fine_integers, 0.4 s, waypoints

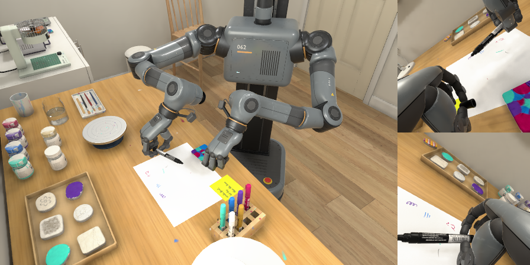R 603 -270 57, 2 2 -100, 63 -78 0, 0, tips 15 33 107, 25 55 108, 6 44 65, -12 43 110. L 600 -75 36, 4 -4 -100, -88 48 -5, 0, tips 16 -35 106, 25 -56 109, 6 -46 77, -14 -43 56. Camera 1234 49 708, -74 -21 -64, -24 97 -3
60310,-26973,5711,-29518,-10484,-337,7,1494,3308,10698,2467,5503,10839,560,4428,6462,-1243,4303,11033,59994,-7520,3646,-15946,26926,-799,0,1643,-3482,10644,2478,-5626,10879,560,-4598,7725,-1357,-4292,5616

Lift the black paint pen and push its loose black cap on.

60313,-26964,10711,-29407,-10437,-488,12,1910,4722,10048,2379,4253,10040,560,4428,6532,-1228,4320,11045,59993,-7511,8646,-15953,26926,-799,40,2002,-4683,10136,2378,-4324,9981,560,-4566,7701,-1341,-4249,5653
